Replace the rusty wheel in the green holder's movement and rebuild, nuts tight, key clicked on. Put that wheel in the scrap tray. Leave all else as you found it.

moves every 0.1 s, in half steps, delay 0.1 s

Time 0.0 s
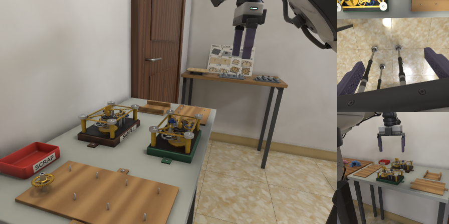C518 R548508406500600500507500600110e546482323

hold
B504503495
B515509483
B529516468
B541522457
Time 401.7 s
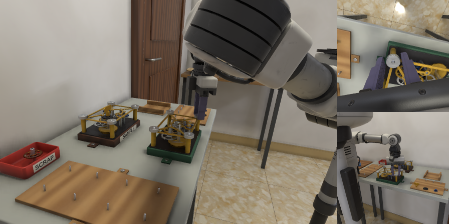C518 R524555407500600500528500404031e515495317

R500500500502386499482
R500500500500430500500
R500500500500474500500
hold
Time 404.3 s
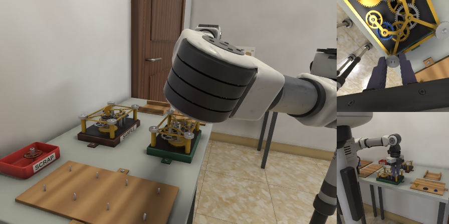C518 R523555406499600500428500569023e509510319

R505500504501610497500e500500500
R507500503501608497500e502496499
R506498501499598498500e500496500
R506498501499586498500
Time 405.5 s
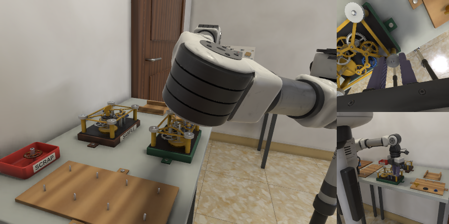C518 R523555407499600500561500579023e509511319

R504498499500540500500
R504498499499528498500
R504498499499510498500
hold
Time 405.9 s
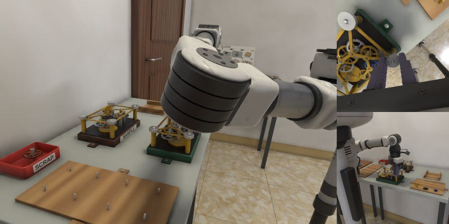C518 R523555407499600500575500566023e509513319

hold
R504498499499534498500e508468494
R504498499499568498500
R503498501500582500500
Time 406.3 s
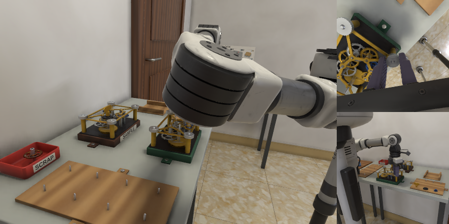C518 R523555407500600500585500552023e509511319

R503498501500578500500
R504498502500550500500
R504498502500522500500
hold
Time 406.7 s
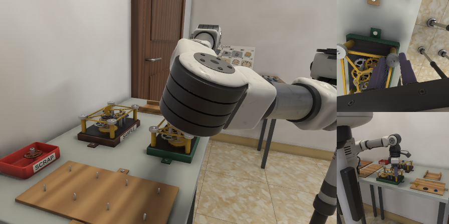C518 R523555407499600500599501512023e508515320

hold
R500500500500500500500
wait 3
R500500500500500500510
R500500500500500500509
hold
hold
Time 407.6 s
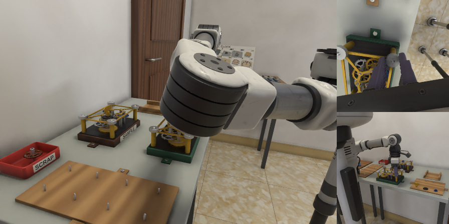C518 R523555407499600500599501511023e508515320

R500498500
R503486501500502500500
R504470502500500500488
R506468520500484500500
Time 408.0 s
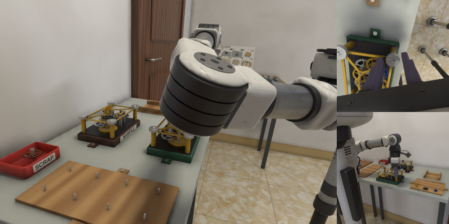C518 R524554407500600500599500510032e508514320

R512480543500462500500
R518494565500436500500
R519504579502412499500
R519508579502402499500
